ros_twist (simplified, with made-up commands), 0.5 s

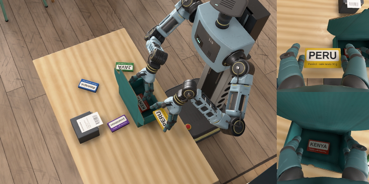R 520 34 122, 54 15 -83, 21 -98 -4, 111, tips 19 -64 131, 19 63 131, -19 65 130, -19 -65 130. L 507 245 175, 54 -1 -84, 0 -100 1, 112, tips 19 66 131, 19 -66 131, -19 -59 133, -19 59 134. Base. Camera 947 764 1567, -25 -43 -87, -89 45 4

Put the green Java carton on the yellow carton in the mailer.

right_twist: {linear: {x: -0.045, y: -0.207, z: -0.017}, angular: {x: -0.04, y: 0.01, z: 0.69}}
right_gripper: {position: 0.111}
right_thumb: {thumb_x: 0.000, thumb_y: 0.000, thumb_z: 0.000}
right_index: {index_x: 0.000, index_y: 0.000, index_z: 0.000}
right_middle: {middle_x: 0.000, middle_y: 0.000, middle_z: 0.000}
right_ring: {ring_x: 0.000, ring_y: -0.002, ring_z: 0.001}
left_twist: {linear: {x: 0.020, y: -0.221, z: -0.071}, angular: {x: 0.00, y: 0.01, z: -0.01}}
left_gripper: {position: 0.112}
left_thumb: {thumb_x: 0.000, thumb_y: 0.000, thumb_z: 0.000}
left_index: {index_x: 0.000, index_y: 0.000, index_z: 0.000}
left_middle: {middle_x: 0.000, middle_y: 0.000, middle_z: 0.000}
left_ring: {ring_x: 0.000, ring_y: 0.000, ring_z: 0.000}
cmd_vel: {linear: {x: 0.000, y: 0.000}, angular: {z: 0.000}}
